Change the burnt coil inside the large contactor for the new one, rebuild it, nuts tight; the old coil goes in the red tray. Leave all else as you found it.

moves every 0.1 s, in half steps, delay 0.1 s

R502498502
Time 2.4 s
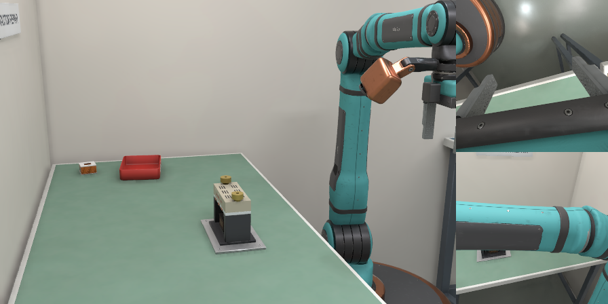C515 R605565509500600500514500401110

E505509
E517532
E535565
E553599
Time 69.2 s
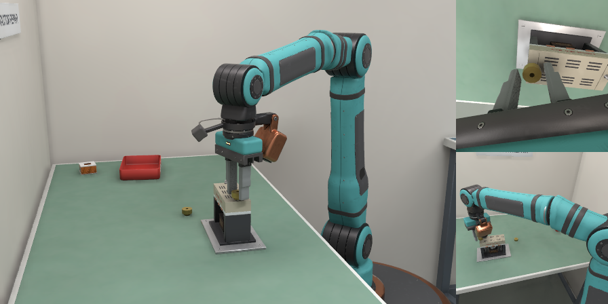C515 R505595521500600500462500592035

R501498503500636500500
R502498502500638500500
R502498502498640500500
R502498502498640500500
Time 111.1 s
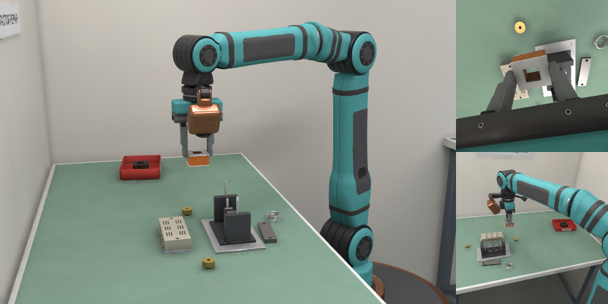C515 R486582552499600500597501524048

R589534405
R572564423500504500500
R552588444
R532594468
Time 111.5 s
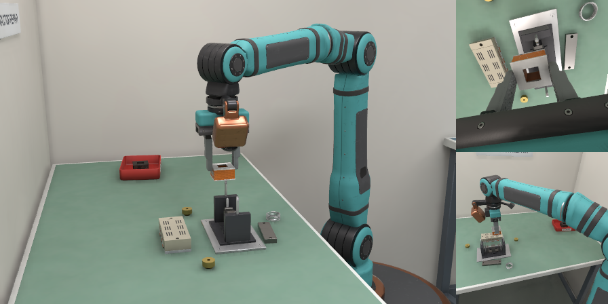C515 R499589538500600501597500522048

R515582487
R507552495498500500500
hold
hold
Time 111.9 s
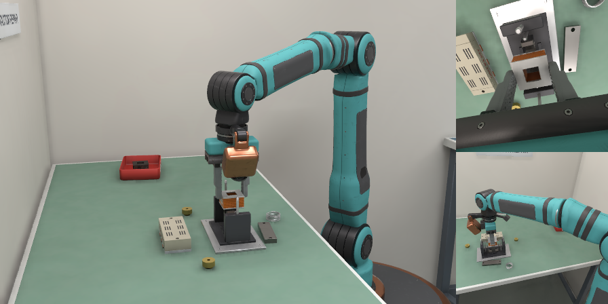C515 R502602535500600500598500522048

hold
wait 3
R501496504
R501496506
hold
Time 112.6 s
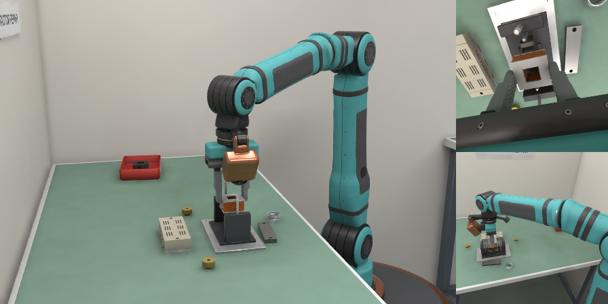C515 R502602535500600500598500522048

hold
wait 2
R502498502
R502502500
R502506500
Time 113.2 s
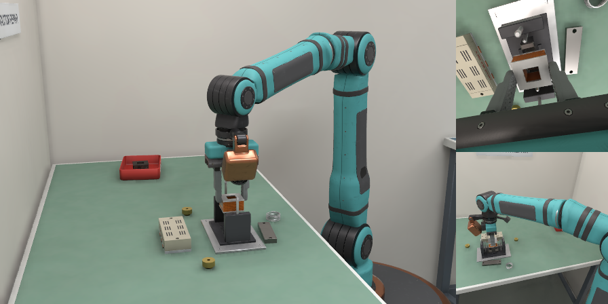C515 R502602535500600500598500522048

R502508500
R502510502
R502510502
R502510502
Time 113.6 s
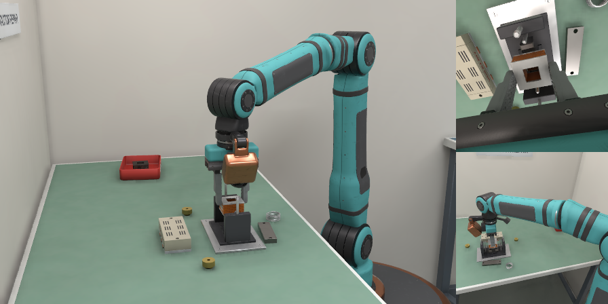C515 R502604535500600500598500522048

R502510502
R502512502
R502512502
R502512502
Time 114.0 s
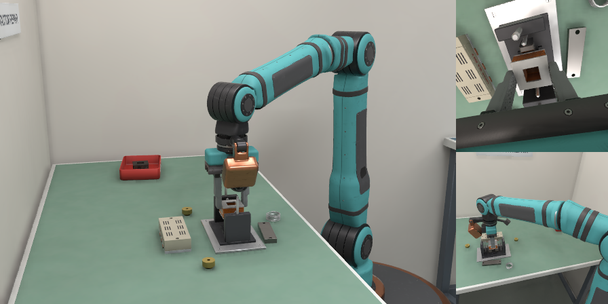C515 R502607535500600500598500522048

R502510502
R502510502
R502510502
R502510502
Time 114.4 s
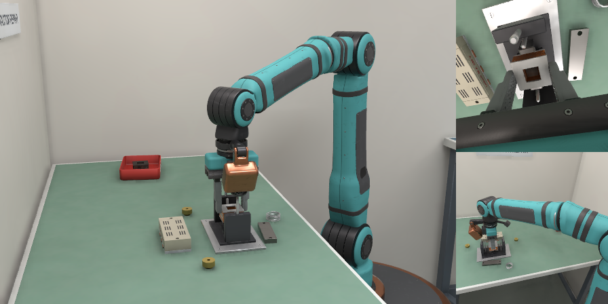C515 R502609535500600500598500522048

R502510502
R502510502
R502512502
R502512502
